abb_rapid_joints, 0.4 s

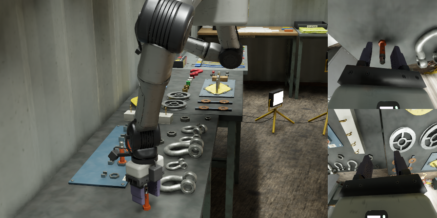R joints -21 21 13 130 25 -111 4, 260 -363 190, 0 0 -100, 0 -100 0, 54. L joints 35 76 -109 105 34 -31 31, 179 464 44, 0 0 -100, -55 -83 0, 47. Torso joints 762. Base. Camera -12 1426 597, 14 -94 -31, -99 -14 -2
T_ROB_R: MoveAbsJ [-20.5,20.7,12.6,130.0,25.2,-111.2,4.4], vmax, fine, tool0;
T_ROB_R: g_MoveTo 54.3;
T_ROB_L: MoveAbsJ [35.5,76.2,-108.9,105.2,34.3,-31.5,31.1], vmax, fine, tool0;
T_ROB_L: g_MoveTo 47.5;
Set_torso [761.9];
Set_base [0.0,0.0,0.0];

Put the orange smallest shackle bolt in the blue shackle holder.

T_ROB_L: MoveAbsJ [34.9,75.6,-108.7,104.4,33.9,-31.2,31.5], vmax, fine, tool0;
T_ROB_L: g_MoveTo 7.5;
